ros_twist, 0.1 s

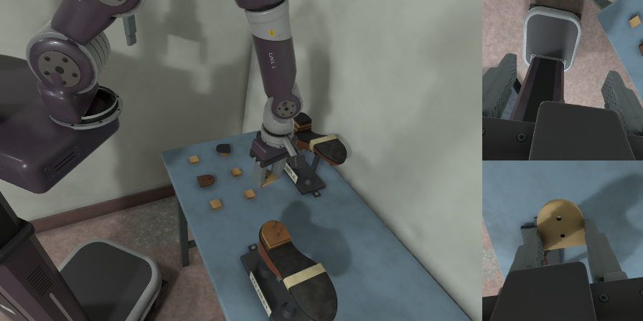R 216 -533 186, 1 0 -100, 83 -55 1, 45. L 349 -34 372, 0 0 -100, 0 -100 0, 94. Base. Camera -311 -615 730, 70 20 -69, 36 -93 9

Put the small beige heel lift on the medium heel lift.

right_twist: {linear: {x: -0.211, y: -0.105, z: 0.099}, angular: {x: 0.00, y: -0.01, z: -0.25}}
right_gripper: {position: 0.034}
left_twist: {linear: {x: 0.000, y: 0.000, z: 0.000}, angular: {x: 0.00, y: 0.00, z: 0.00}}
left_gripper: {position: 0.094}
cmd_vel: {linear: {x: 0.000, y: 0.000}, angular: {z: 0.00}}
